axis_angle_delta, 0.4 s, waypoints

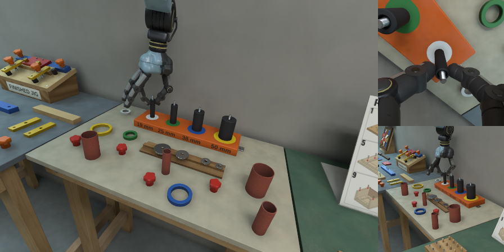R 708 -204 105, -3 6 -100, -51 86 7, 14, tips 0 -19 176, 30 100 175, 0 19 178, -30 98 175. Camera 49 -370 384, 87 2 -49, 9 -99 12

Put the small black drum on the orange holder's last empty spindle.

position: -0.1 -0.1 0.0; rotation: -0.53 -0.79 -0.32 0.1; gripper: 1.9; thumb: 0.0 -0.4 0.0; index: 0.0 0.0 0.0; middle: 0.0 0.3 0.0; ring: 0.0 0.1 0.0
